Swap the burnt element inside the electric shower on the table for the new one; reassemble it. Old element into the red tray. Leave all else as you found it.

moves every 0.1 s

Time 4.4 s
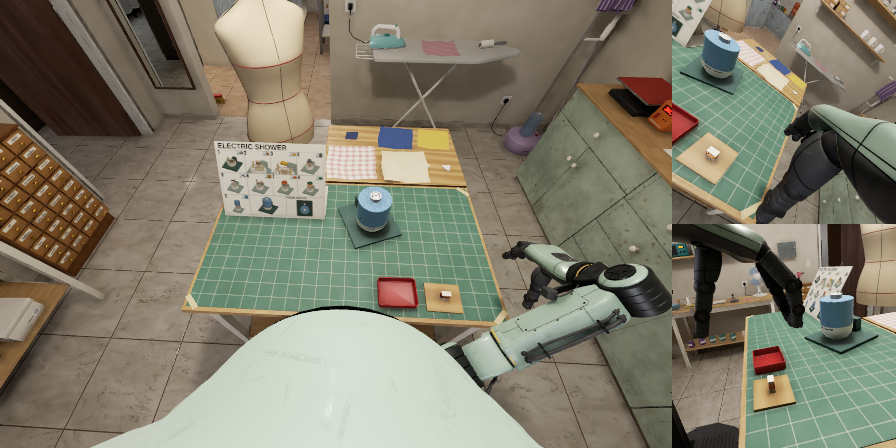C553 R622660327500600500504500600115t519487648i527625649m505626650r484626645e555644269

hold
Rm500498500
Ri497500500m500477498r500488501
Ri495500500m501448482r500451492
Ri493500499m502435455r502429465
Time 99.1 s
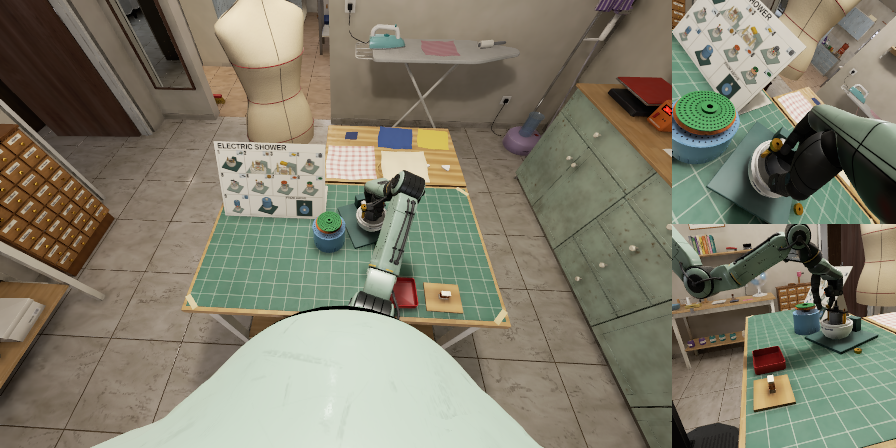C553 R532679402500600500467500594022t519525649i520582649m508553590r486548579e518647298

R485502506i498510501
R485503502i498509501
R490503500
Ri499501500
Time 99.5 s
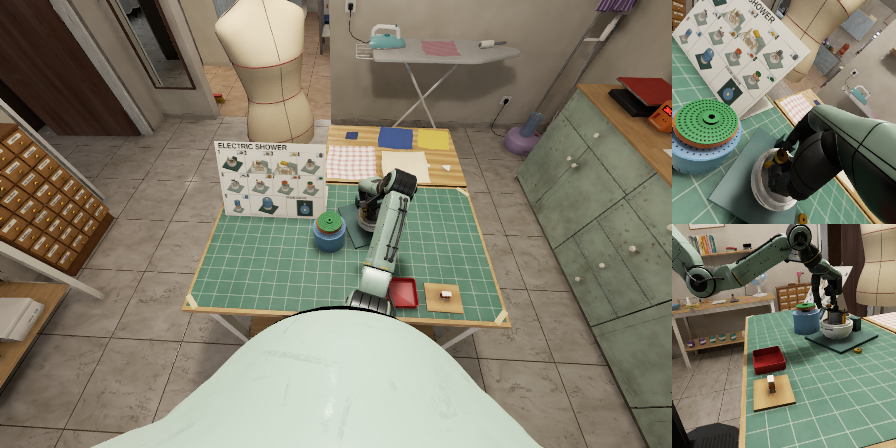C553 R527680403500600500467500594028t519526649i519593650m508553590r486548579e517647298

Ri500496500
Ri501494500
R498499500
R492499497i501495499
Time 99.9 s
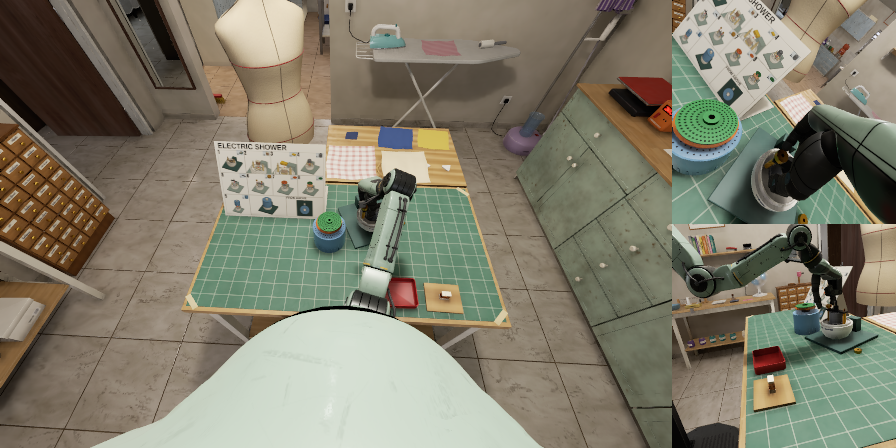C553 R527680403500600500467500594027t519525649i519590651m508553590r486548579e517647298

R488498492i501495499
R492498485i500495499
R498498481i500498500
R506501484i499500500
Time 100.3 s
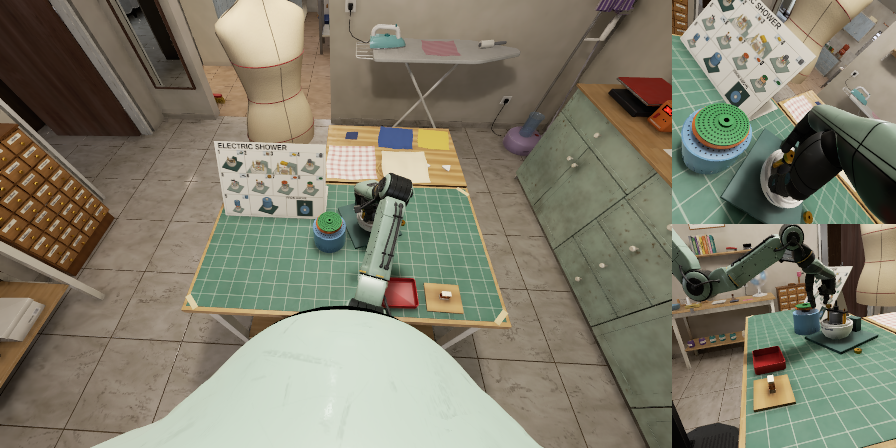C553 R524679398500600500467500594025t519525649i520585650m508553590r486548579e515650293

R513502491i500501500
R515502498
R514502504
R512501507
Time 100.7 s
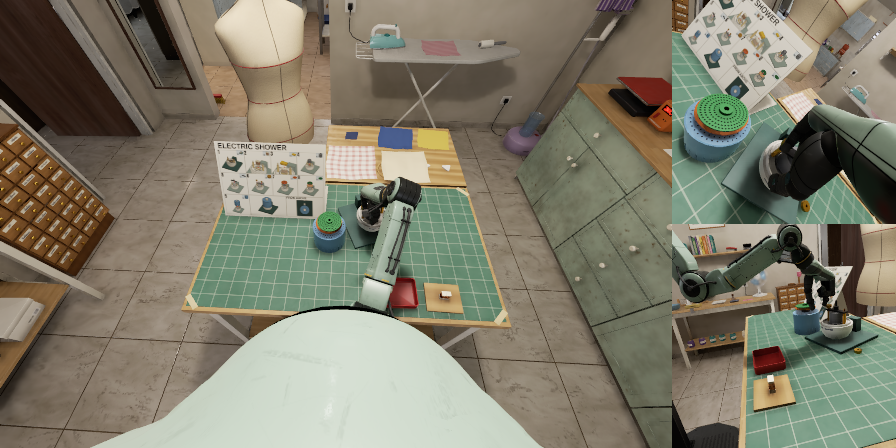C553 R529680396500600500467500594024t519525649i520584649m508553590r486548579e517650293

R510500509i499503501
R505500513
R501501515i498506501
R495501514i498509502
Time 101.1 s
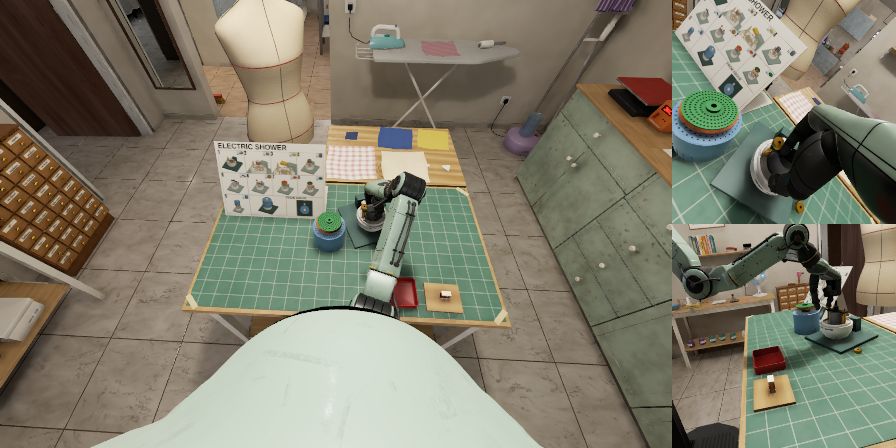C553 R532679401500600500467500594022t519525649i520580649m508553590r486548579e519648297

R489502512i498511502
R485502506i498511501
R484502501i499509500
R483501497
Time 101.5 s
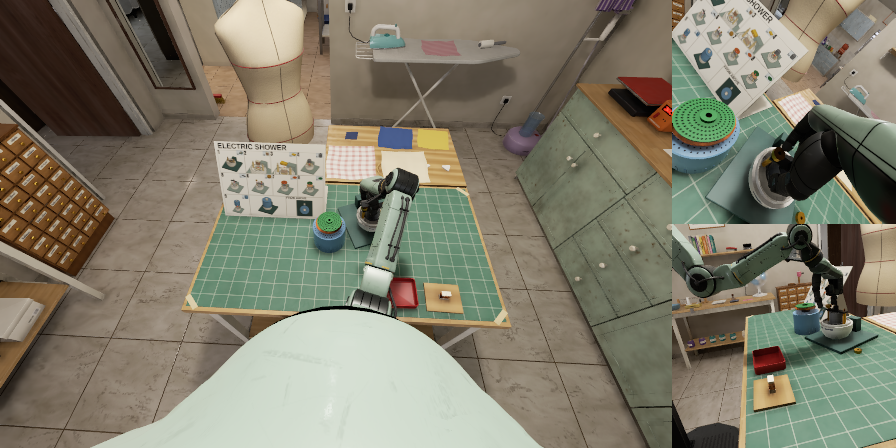C553 R528679403500600500467500594028t519526649i519592651m508553590r486548579e517647298

R485499493i500499500
R491498486i500495500
R499499481i501494500
R507501483
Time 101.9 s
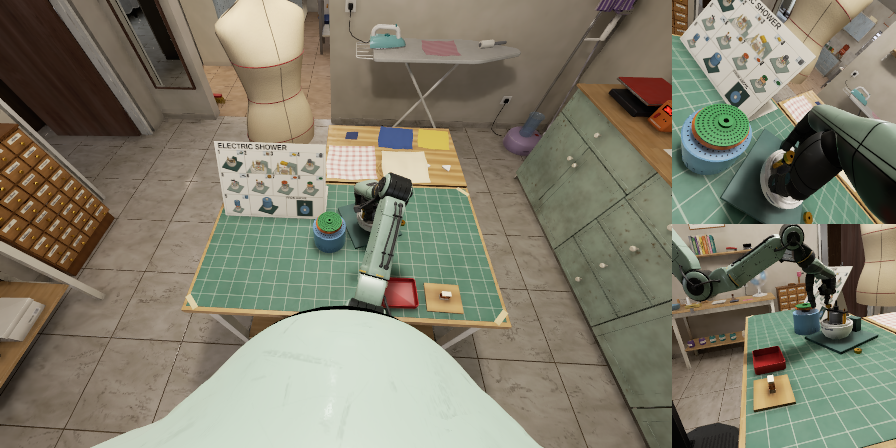C553 R524679398500600500467500594026t519525649i519589650m508553590r486548579e515650293

R512502490
R514502498
R514501504
R512501508
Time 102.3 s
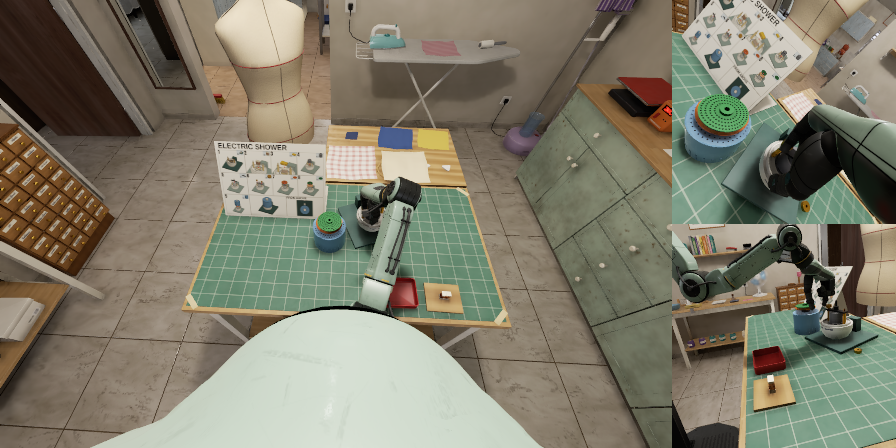C553 R529679396500600500467500594024t519525649i520585650m508553590r486548579e517650293

R510501510
R506501513i498505500
R501501515i498507500
R495501514i498510501
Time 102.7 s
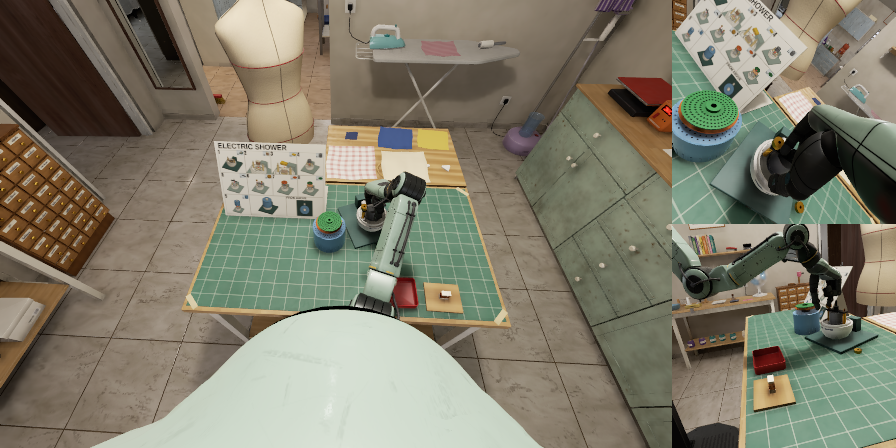C553 R532679401500600500467500594022t519525649i520580649m508553590r486548579e519648297

R490501511i498511501
R486502506i498510501
R485502503i498507501
R488502505
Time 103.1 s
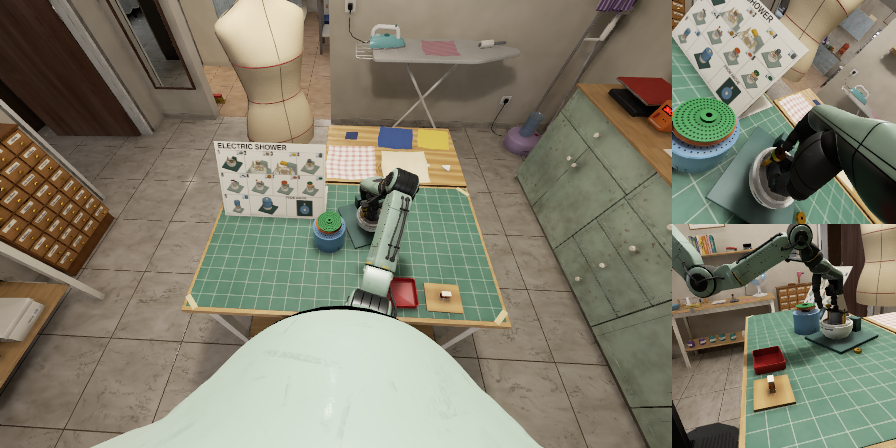C553 R528680404500600500467500594028t519526649i519592650m508553590r486548579e518647299

R494501509i500499500
R498503509i500495500
R498505506500503500500i501495500
R498504502500515500500i501495500
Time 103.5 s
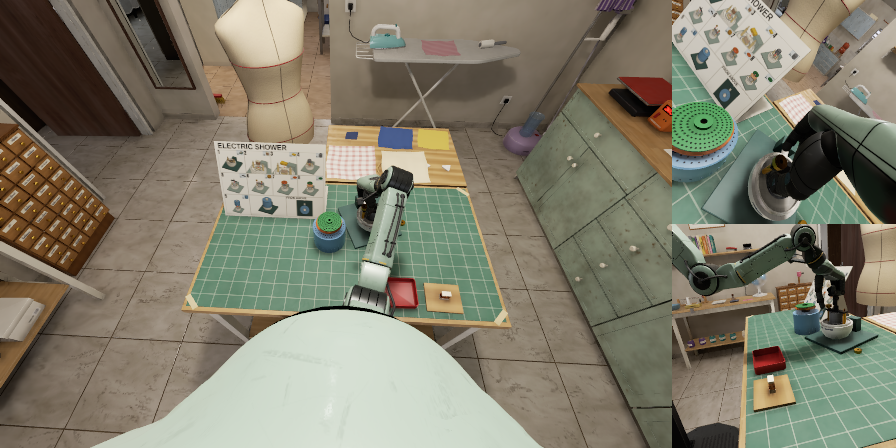C553 R526681407500600499469501595026t519525649i519589650m508553590r486548579e516646300

R499501500501527500500
R500499500501532499500
R500499500500533499500
R500500501500533499500
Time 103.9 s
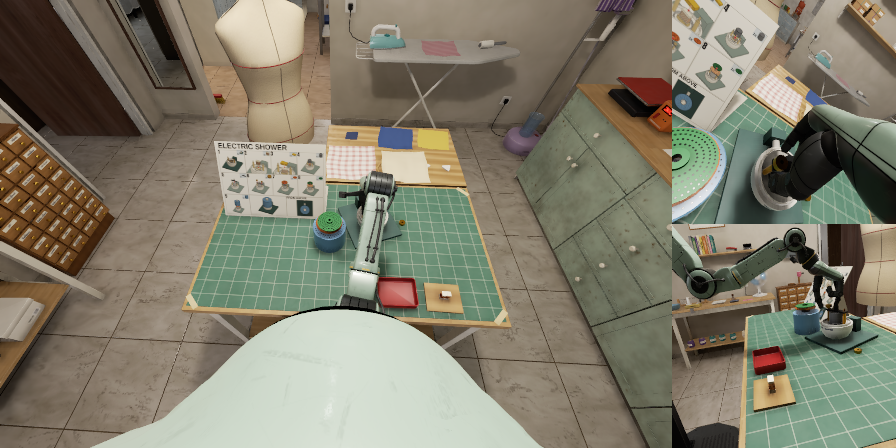C553 R526681407500600500514500599025t519525649i520587650m508553590r486548579e511649297

R500501500500534499500
R499500500500534499500
R499499500500532499500
R500499500500520499500
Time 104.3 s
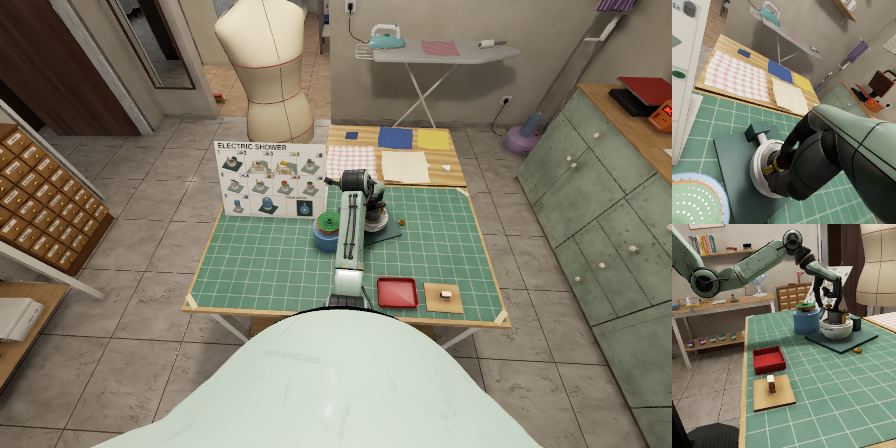C553 R526681407499600500560500580025t519525649i520587650m508553590r486548579e505649298

R500499500500507499500
hold
hold
R500500500t500501500i500497500
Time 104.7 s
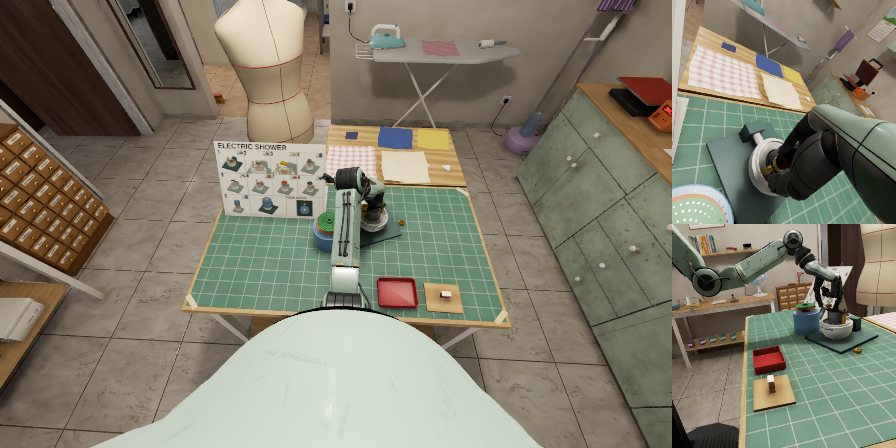C553 R526681407500600500565500576025t519525649i520587650m508553590r486548579e504648299

R500501501500499500500t500505500i500494500
Ri500493500
R501500500500499500500t500505500i500493500
Rt500505500i501493500
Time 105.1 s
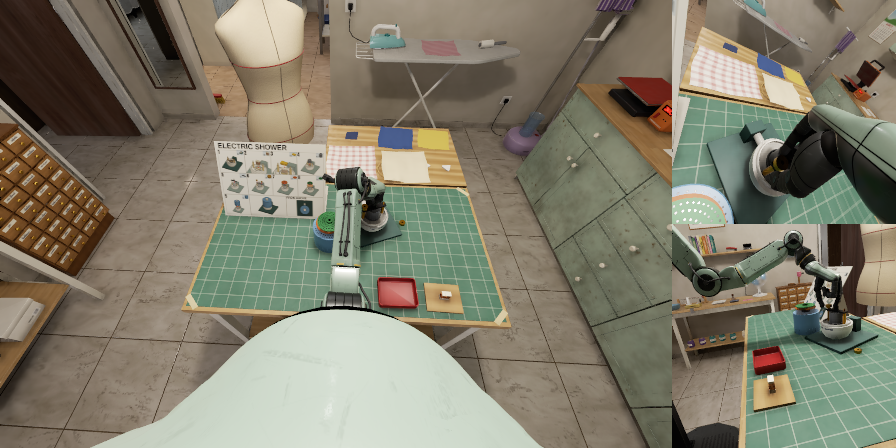C553 R526681407500600500564500577017t519530649i520580650m508553590r486548579e504648299

R500500500500499500500t500505500i501493500
Rt500505500i501493500
R500500500500496500500t500505500i500498500
R500500499500485500500t500502500
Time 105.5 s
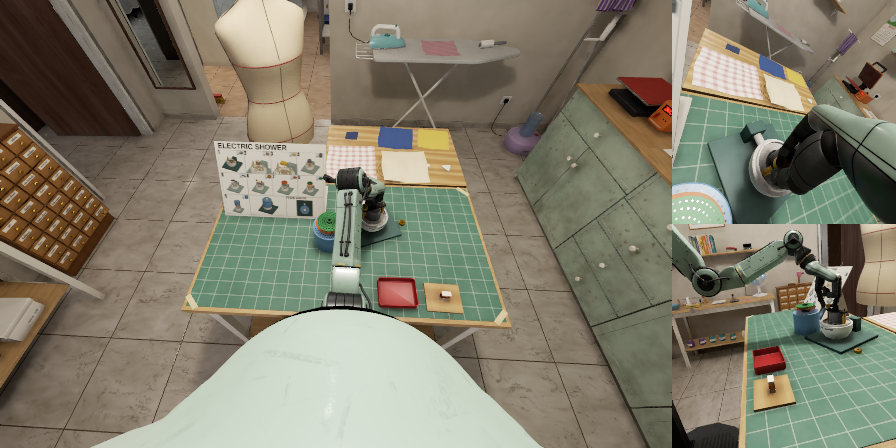C553 R526681407500600500561500579010t519534649i521575651m508553590r486548579e505648298

R500501499500473501500t500505499i501492498m500500499
R500501499500467501500t500509497i502487496m500499496r500500497
R501500500500466500500t500513496i503484495r500500496
R501500500500467500500m500500496
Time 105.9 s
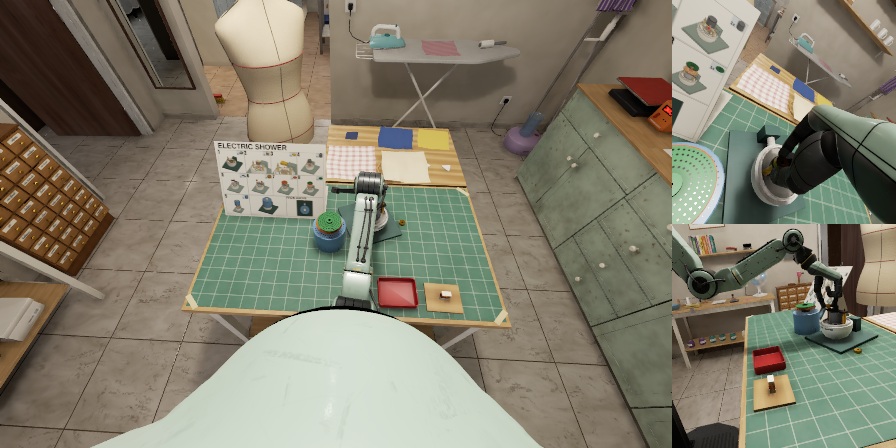C553 R526681407501600500520500598008t520535649i521573650m508552587r486548577e510649296

R501500499500467501500m500500496r500500497
R501500499500466501500m500500496r500500497
R501499500500466501500m500500496r500500497
R501499500500466501500m500500496r500501497
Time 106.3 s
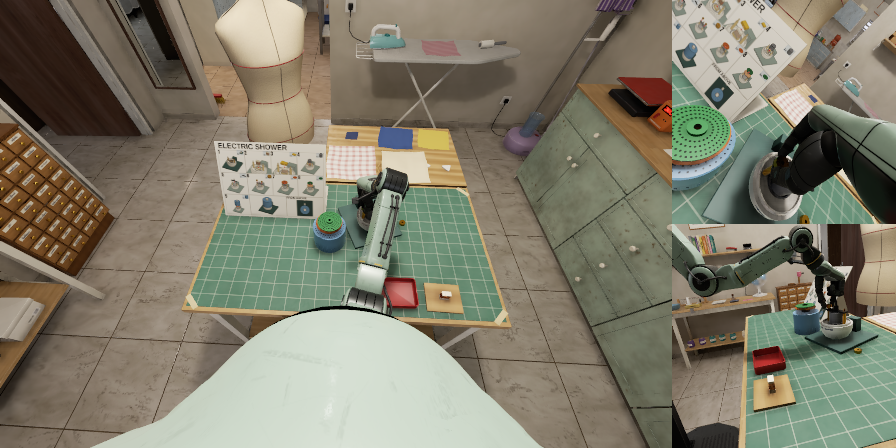C553 R526682407501600500469500595008t520536649i522573650m508552582r486548573e516646300

R502499500500472501500m500500496r500501497
R502498500500478501500
R501498500500481501500m500501497r500501497
R501498500500482501500
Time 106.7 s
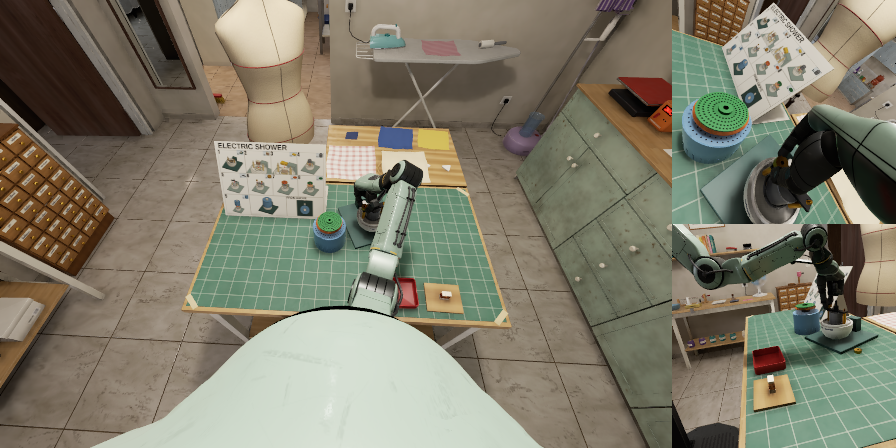C553 R526681407500600500437500577008t521536649i522573650m508553578r486550570e522640307

R502497501500482500500
R502497501500482500500m500501499r500502498
R501497501500482500500
R501497501500482500500
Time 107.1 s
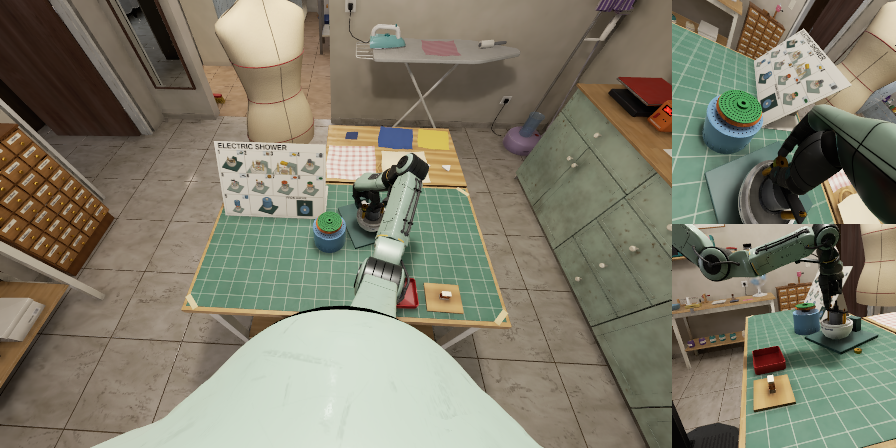C553 R526681407500600500418500557009t521536649i522573650m508554576r486552567e525634314

R502497501500482500500
R501497501500483500500
R501497501500489500500
hold
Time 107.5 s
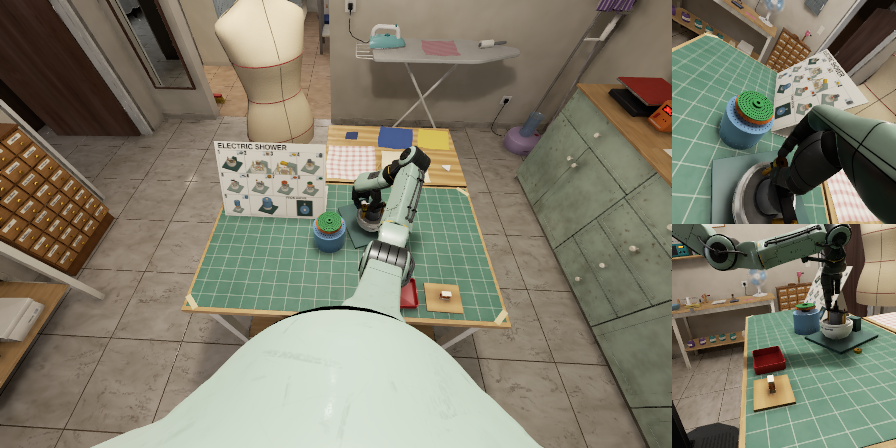C553 R526681407500600500407500537009t521536649i522573650m508554576r486552567e527627320

R501497501500499500500
hold
Rt499510498i501489497
R501497501500501500500t499504499i500496499
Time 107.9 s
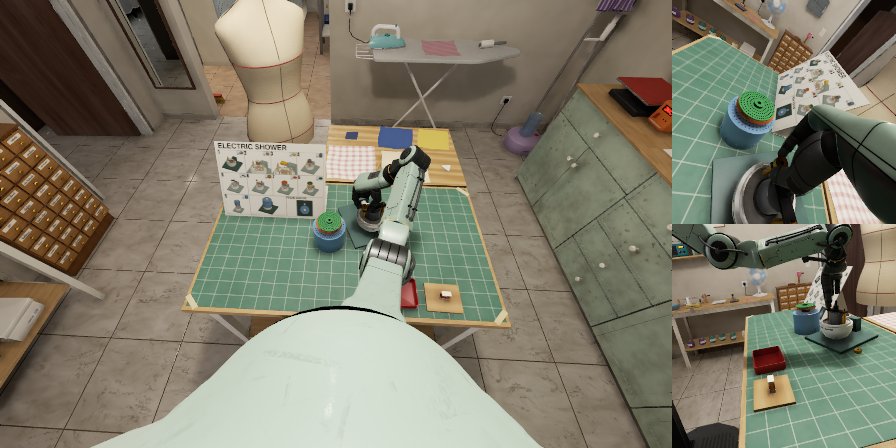C553 R526681407500600500407500536009t521536649i522573650m508554576r486552567e527627320

R501498500t500499500i500501500
R501499500500501500500
R501500501500503500500t500499500
R501500501500514500500t500499500i500500499
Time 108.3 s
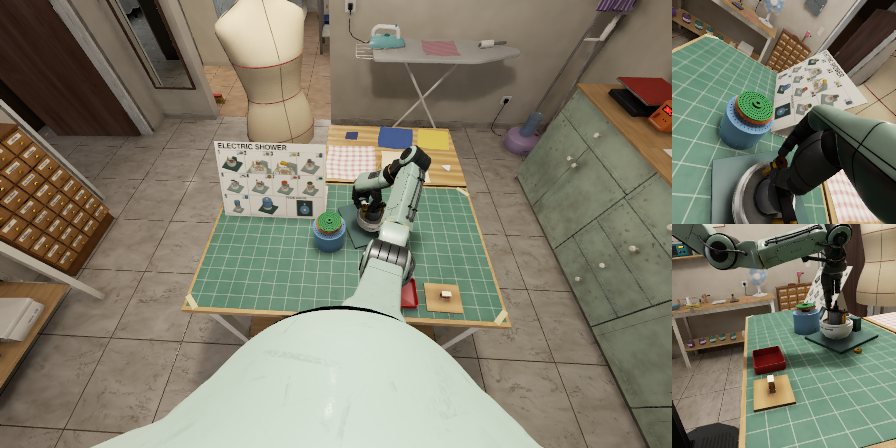C553 R526681407500600500408500538012t521534649i522575651m508554576r486552567e527628320

R501500500500526499500t500497500i500502500
R500501499500533499500t500494499i499507499m500500502r500499503
R499501499500535500500t499495500i498508499m500498508r500499506
R499500499501536500500t499498500i498506499m500498509r500499506
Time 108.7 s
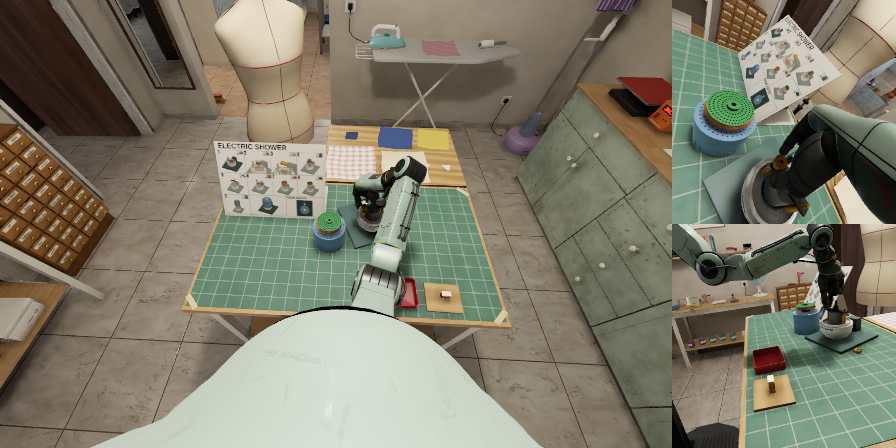C553 R526681407500600499435500576019t521529648i521581650m508554579r486551570e522639308

R499500500501536499500t499501500i499501500m500499509r500499506
R499501500500536499500m500500503r500499506
R499501500500535500500m499500503r500498505
R499500500500534500500m499500503r500498504
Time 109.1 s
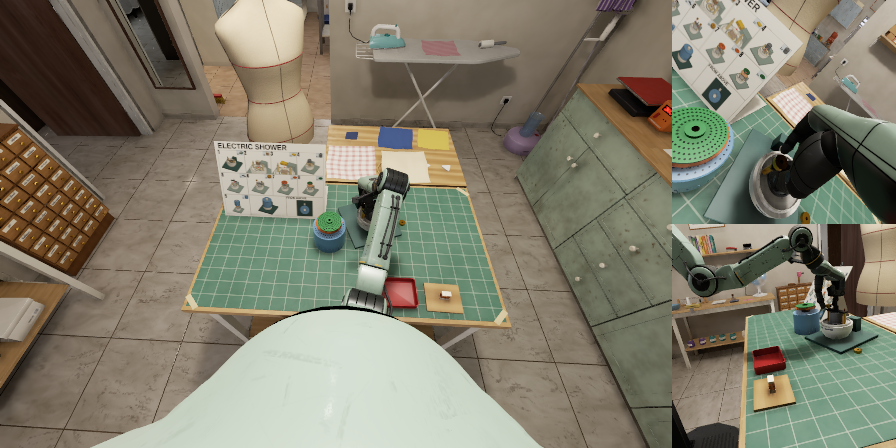C553 R526681407499600500484500599018t520530648i520583650m508552586r487550577e515647298

R500500500500534499500
R500501501500534498500
R499501501500534499500
R499500500500534499500
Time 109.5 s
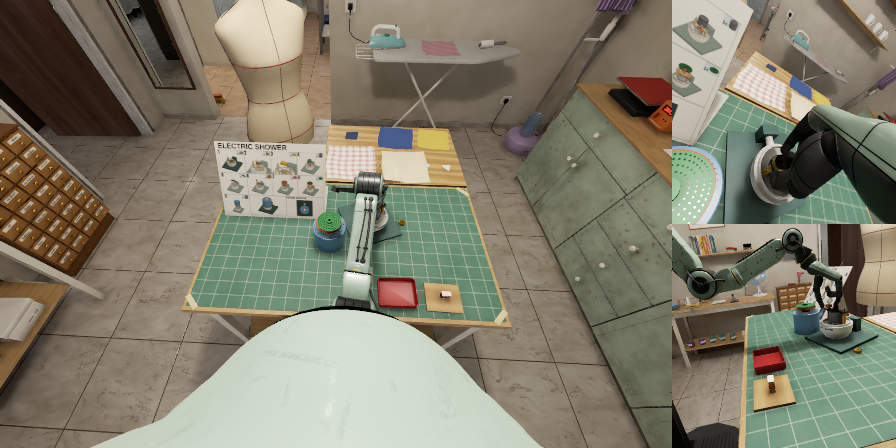C553 R526681407499600500536500593018t520530648i520583650m508552589r487548579e508649296

R499500500499533499500
R499500500499523499500
hold
R500501500499502499500
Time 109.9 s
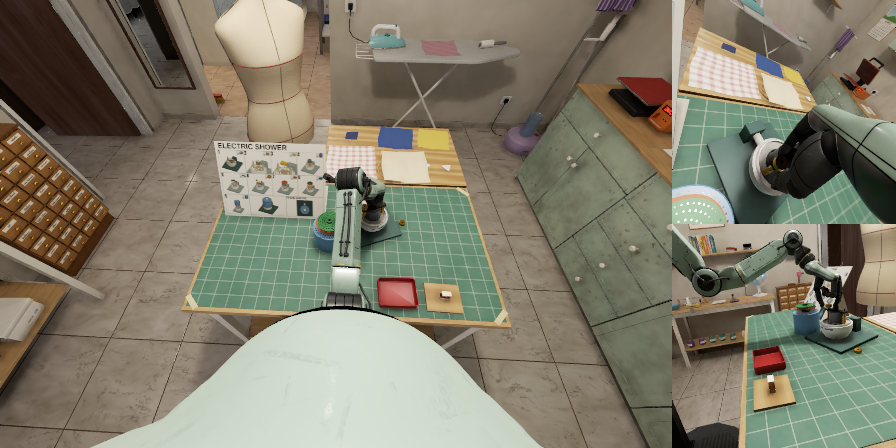C553 R526681407499600500565500576018t520530648i520583650m508552589r487548579e505648299

hold
hold
R499500500500499500500
R499501500t499503500i500496500
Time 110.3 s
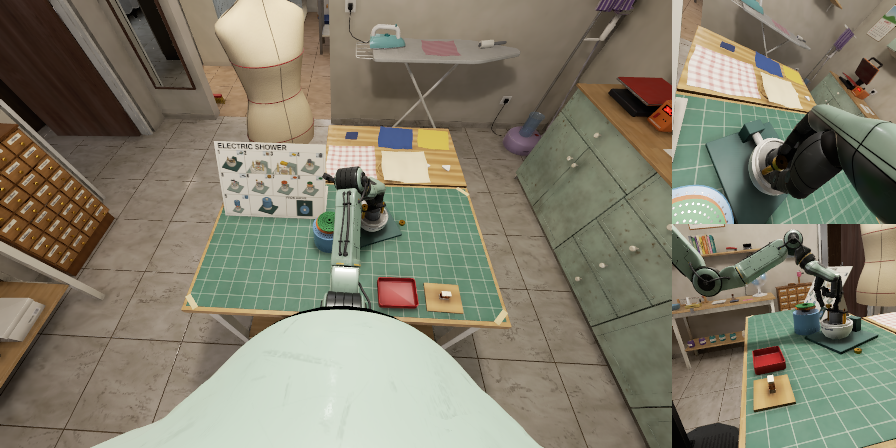C553 R526681407500600500566500576018t520530648i520583650m508552589r487548579e504648299

R500501500500499500500t499504500
R501500500500498500500t500504500i501495500
Rt500504500i500495500
R500500500500497500500t500503500i500495500
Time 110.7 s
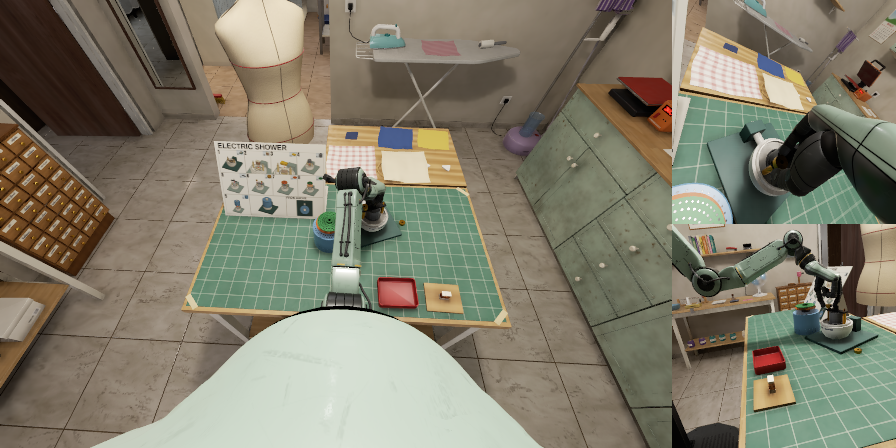C553 R526681407500600500564500577011t519534648i521578650m508552589r487548579e505648299

R499500500500485500500t500503500i500495500
R500500500500472500500t500499500i501495500
R500500499500467500500t501502500i501496499
R501500499500467501500t500508498i501491497m500500497r500501497
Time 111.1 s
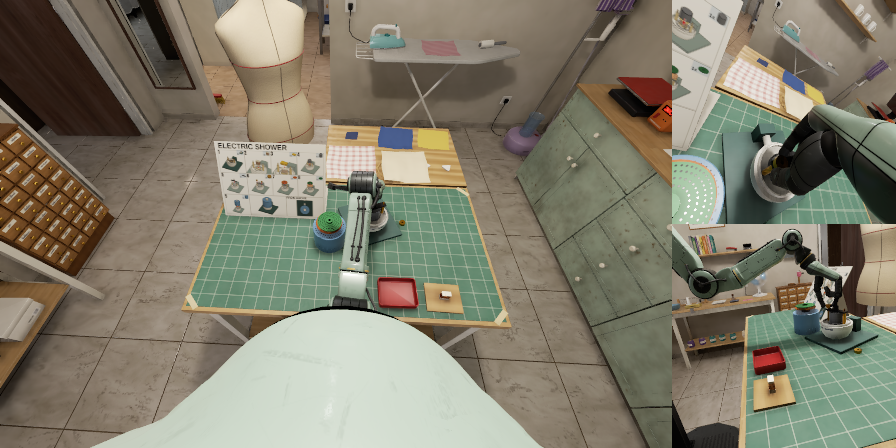C553 R526681407501600500533500594010t520534649i521575651m508552589r487548579e508649296

R500501499500466501500t501513497i502488496m500500496r500500496
R500500500500466501500
R500500500500466501500t500512497i502488497m500500496r500500497
R500500500500466501500m500500496r500500497
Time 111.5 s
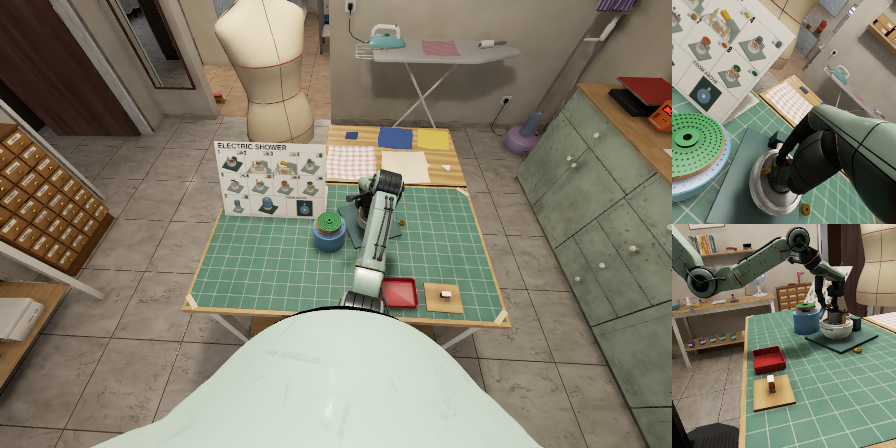C553 R526681407501600500482500598008t520536648i521574650m508553585r487548575e515647299

R500500499500466501500r500500497
R500499500500471501500i502488496m500500496r500501497
R500499500500478501500r500501497
R500498499500482501500m500500496r500501497
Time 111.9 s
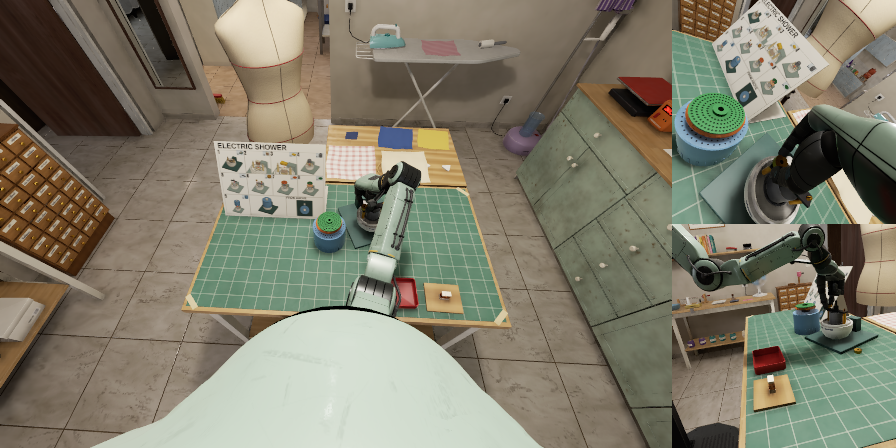C553 R526681407500600500442500581008t520537649i521574650m508553580r486549571e520642305

R500498499499482501500
R500498500499482500500m500500497r500501497
R500497500500483500500
R500497500500483501500m500501498r500501498
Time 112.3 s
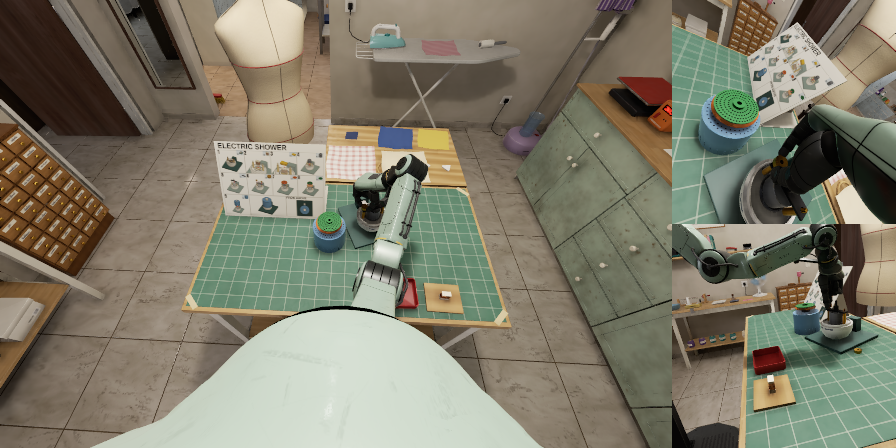C553 R526681407500600500422500562008t520537649i521574650m508553577r486550568e524636312

R500498500500482501500
R500498500500482500500
R500497500500483500500
R500497499500489500500
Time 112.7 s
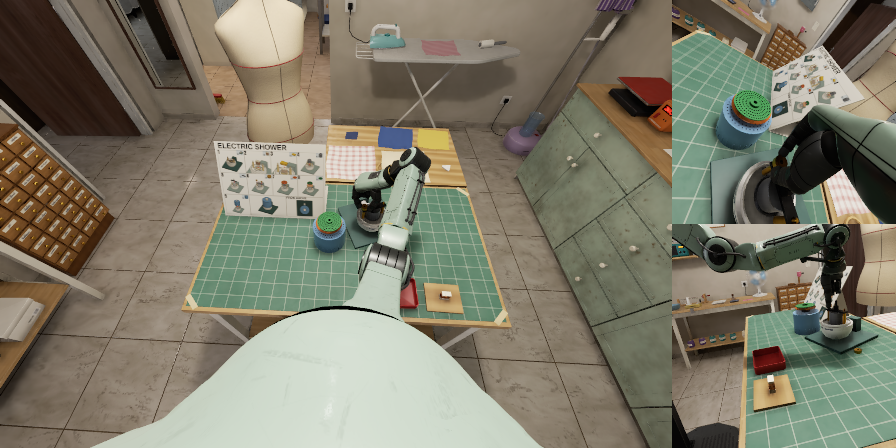C553 R526681407500600500408500539008t520537649i521574650m508554576r486551567e527628319

hold
hold
R500498500t499510497i501490497r500501500
R500499500500501500500t500504499i501496499
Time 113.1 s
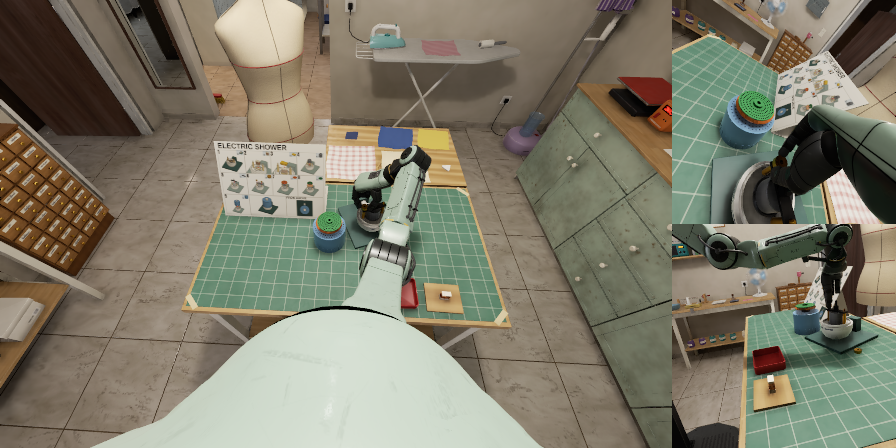C553 R526681407500600500407500536008t520536649i521574650m508554576r486551567e527627320

R500499500500502500500t500499500i500501500r500499500
R500500500500504500500r500499500
R500500500500515500500t500499500i500501500
R500501499500527500500i500501500
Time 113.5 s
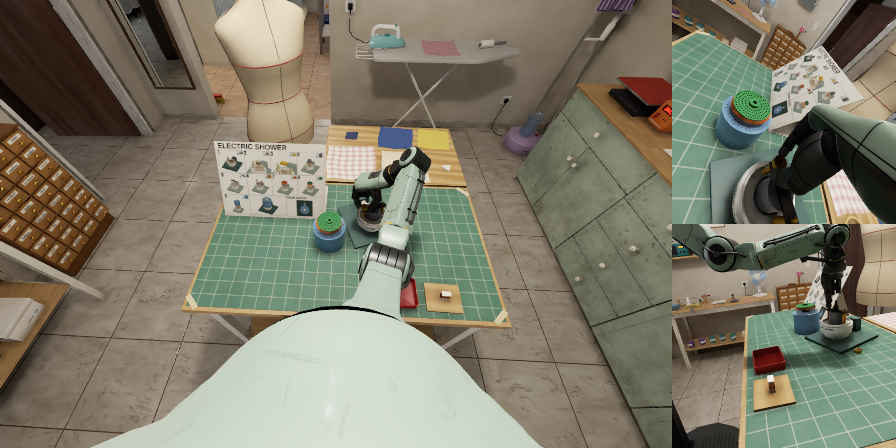C553 R526681407500600500411500546011t520534649i521576650m508554576r486550567e526630317

R499501499500533499500t500498500i499503500
R499500499500535499500t500494500i499506500m500500502r500499503
R500501500500536500500t500495500i499506500m500497505r500499506
R500501500500536500500t499497500i499504500m500499508r500497508
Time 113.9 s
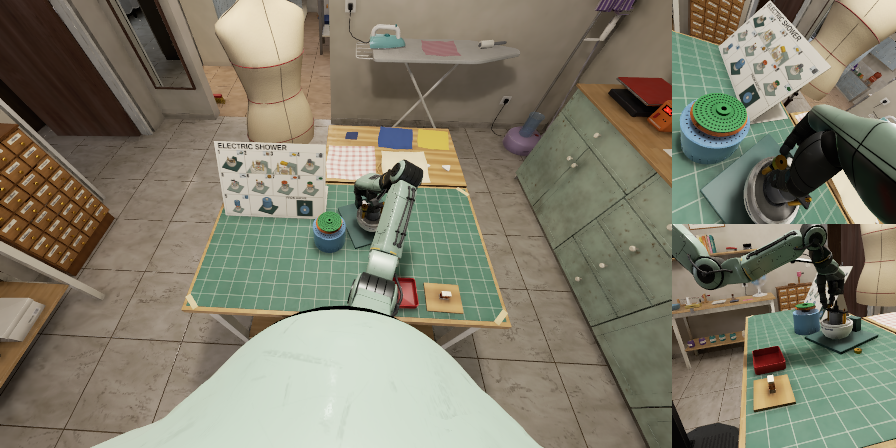C553 R526681407500600500447500585018t520530649i521581650m508553578r487549570e520642305

R499501500500536499500m500500505r500499507
R499501500500535499500m500501506r500500506
R499500500500534499500t500501500i500499500m500499505r500501504
R499500500500534499500r500500503
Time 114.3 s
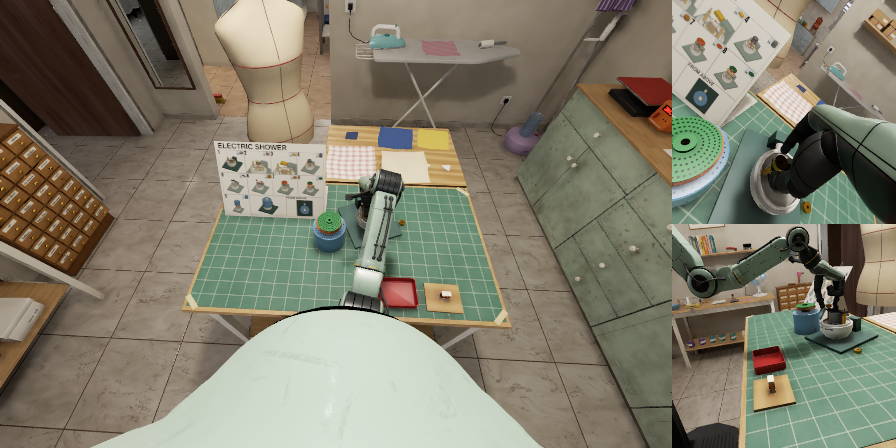C553 R526681407499600499499501600019t519529649i520583650m508552586r487549578e513648297

R500501500500534499500m500500503
R500501500500534499500m500501502
R499501500500534499500m500501502
R499501500500533498500
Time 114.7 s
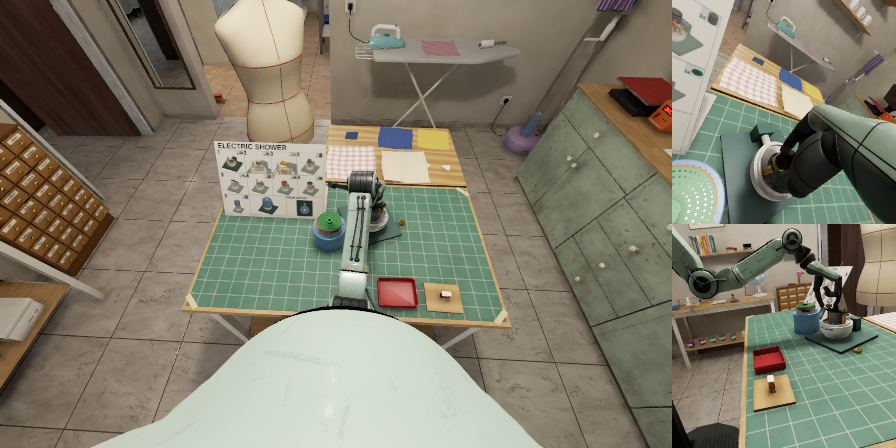C553 R526681407499600500549500587018t519530649i520582650m508552589r487548580e507649297

R500500500499522498500
R500500500499508499500
hold
hold
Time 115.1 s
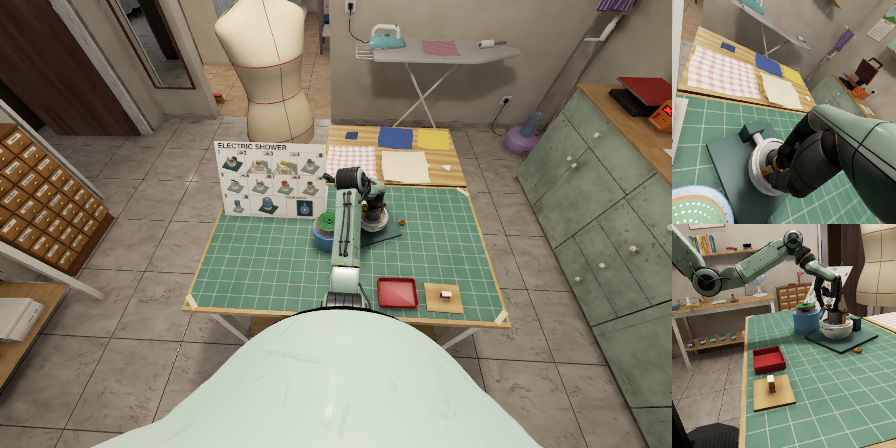C553 R526681407500600500566500576018t519530649i520582650m508552589r487548580e504648299

R500501500t500501500i500498500
Rt500505500i500494500
R499501500500499500500
Rt500505500i501494500
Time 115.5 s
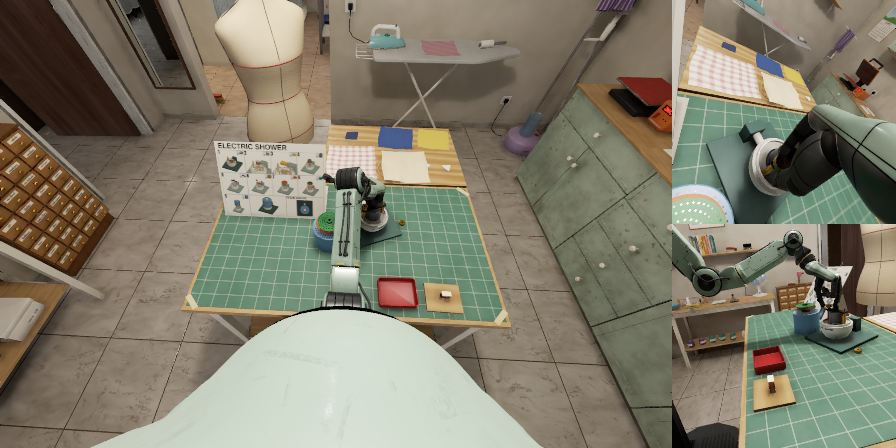C553 R526681407500600500565500576012t520534649i520578650m508552589r487548580e504648299

R500500500500499500500t500504500i501493500
R500499500500496500500t500504500i500498500
R500500500500485500500t500502499i500496499
R500500500500473500500t500507498i501492497m500500498r500500498
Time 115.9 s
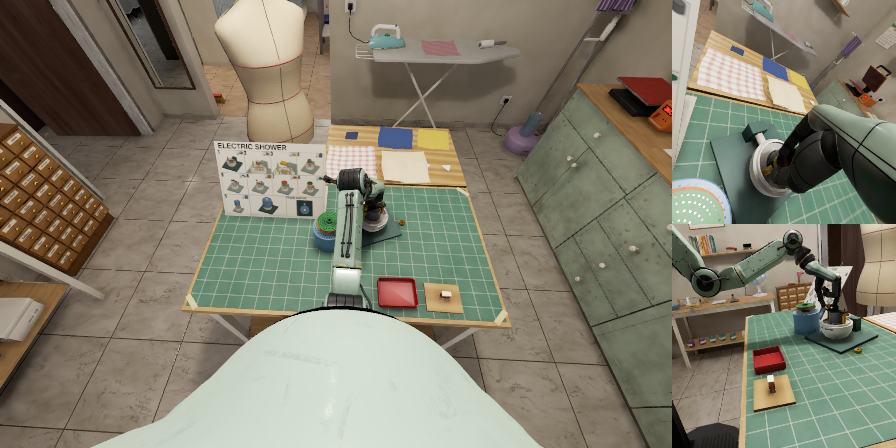C553 R526681407500600500556500583009t520536649i521576651m508552589r487548580e505649298

R501500499500467501500t500511497i502487496m500500496r500500496
R501500499500466501500t500513496i502487496
R501500499500466500500m500500496r500500496
R501500500500466500500m500500496r500500497
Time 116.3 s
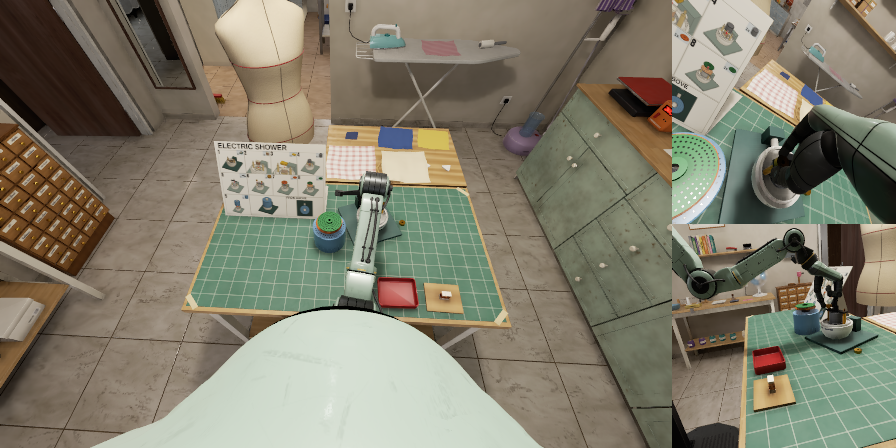C553 R525681407501600499508501600007t521537648i521574650m508552585r487548576e511649296

R501499500500466501500i502487496m500500496r500500497
R502499500500465501500m500500496r500501497
R502500500500466501500
R501499500500472501500t499512497m500500496r500501497
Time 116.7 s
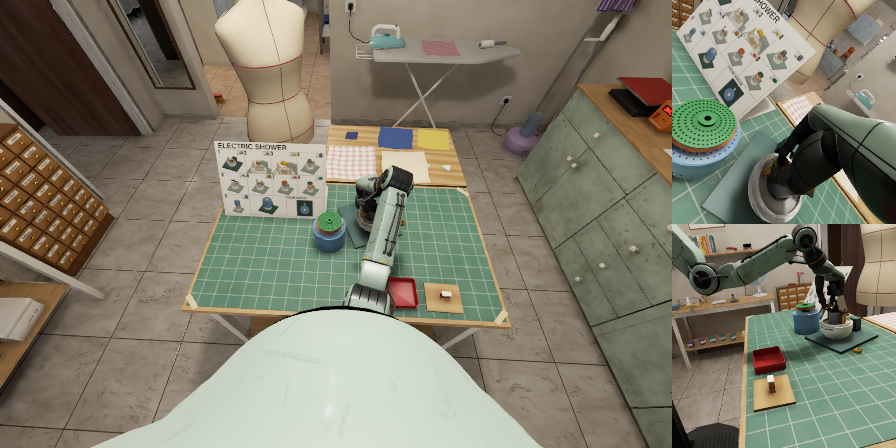C553 R526682407501600500457501590007t521537648i521574650m508553581r487549572e518645302

R501498501500478501500
R501498501500481501500m500500497r500501497
R501498501500482501500m500501498
R501498501500482501500
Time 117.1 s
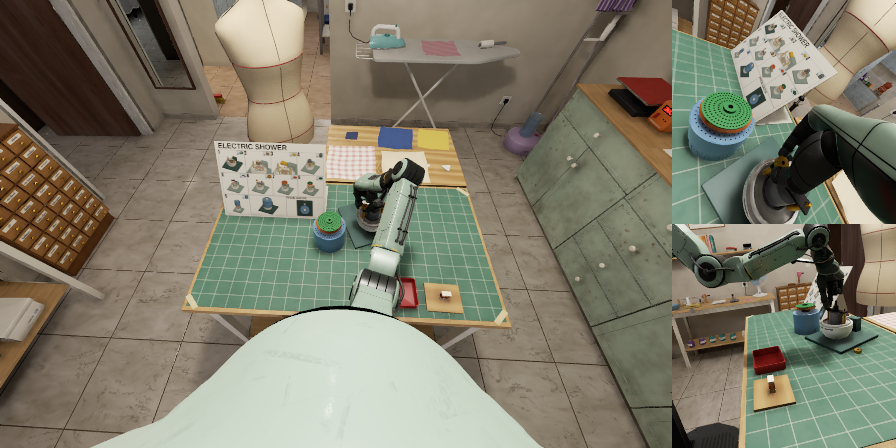C553 R526681407500600500432500573008t520536648i521573650m508553577r487550569e522639309

R501498501500482500500t500513497i502489497m500501499r500502499
R501499500500482500500
R501499500500482500500
R501499501500482500500
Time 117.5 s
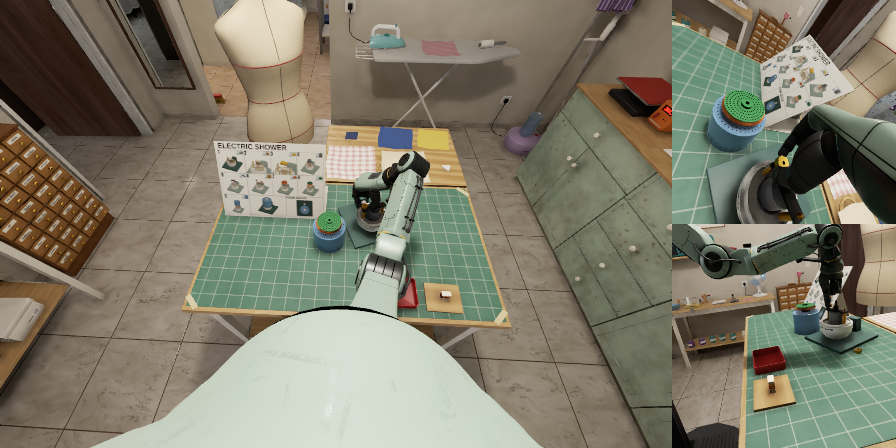C553 R526681407500600500414500551007t519537648i522574650m508554576r486552568e525633315

R500499501499482500500
R500499500499489500500
R500499500500496500500
Rt501510497i501490497
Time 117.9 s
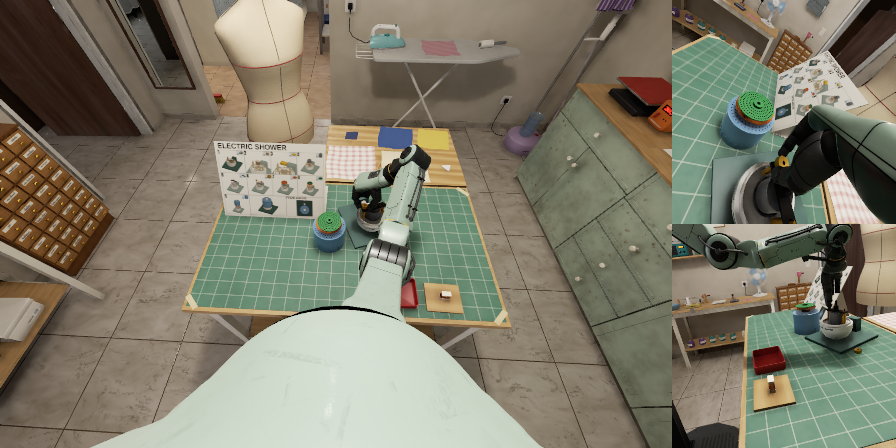C553 R526681407500600500407500536007t519537649i522574650m508554576r486552568e527627320

Rt501506498i500494498
R500499501t501505499i500495499r500499501
R500490501m500500501
R500478500m500500502r500499502
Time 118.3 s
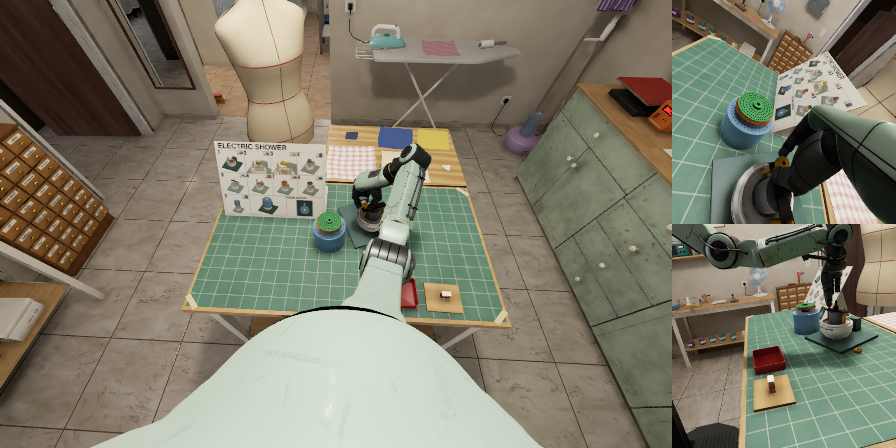C553 R526679407500600500407500536008t520537648i521574650m508554576r487551568e527627320

R501474496500503500500t501506499
R501476492500506500500
R502485485499510500500t501507498i501492498
R504495480499514500500t501508498i501491498m500500499r500500499
